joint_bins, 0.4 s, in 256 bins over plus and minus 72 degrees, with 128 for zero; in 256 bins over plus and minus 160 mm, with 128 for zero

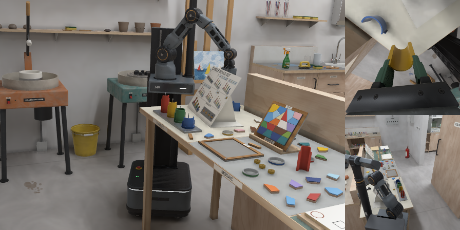R joints -65 29 107 0 44 76, 249 398 1000, -1 0 -100, -20 -98 0, 43. Torso joints 583. Base. Camera 2606 -2 1426, -96 3 -27, 1 100 5

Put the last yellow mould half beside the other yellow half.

131 93 151 128 140 120 88 128 128 128 128
